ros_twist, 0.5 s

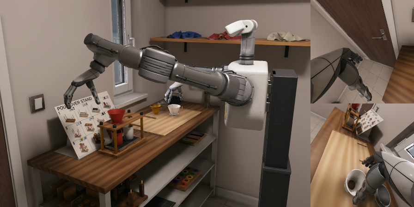R 566 -614 983, 0 0 -100, 67 74 0, 104, tips 9 -10 133, 25 112 135, 6 112 135, -11 113 132. L 676 408 1229, 0 0 -100, -71 -71 0, 104, tips 9 10 133, 25 -112 135, 7 -113 135, -11 -113 131. Base. Camera -7 1433 1564, 32 -91 -27, -94 -33 -1

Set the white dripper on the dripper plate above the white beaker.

right_twist: {linear: {x: 0.008, y: 0.001, z: -0.068}, angular: {x: 0.00, y: 0.00, z: 0.00}}
right_gripper: {position: 0.104}
right_thumb: {thumb_x: 0.000, thumb_y: 0.000, thumb_z: 0.000}
right_index: {index_x: 0.000, index_y: 0.000, index_z: 0.000}
right_middle: {middle_x: 0.000, middle_y: 0.000, middle_z: 0.000}
right_ring: {ring_x: 0.000, ring_y: 0.000, ring_z: 0.000}
left_twist: {linear: {x: 0.000, y: 0.000, z: 0.000}, angular: {x: 0.00, y: 0.00, z: 0.00}}
left_gripper: {position: 0.104}
left_thumb: {thumb_x: 0.000, thumb_y: 0.000, thumb_z: 0.000}
left_index: {index_x: 0.000, index_y: 0.000, index_z: 0.000}
left_middle: {middle_x: 0.000, middle_y: 0.000, middle_z: 0.000}
left_ring: {ring_x: 0.000, ring_y: 0.000, ring_z: 0.000}
cmd_vel: {linear: {x: 0.000, y: 0.000}, angular: {z: 0.000}}
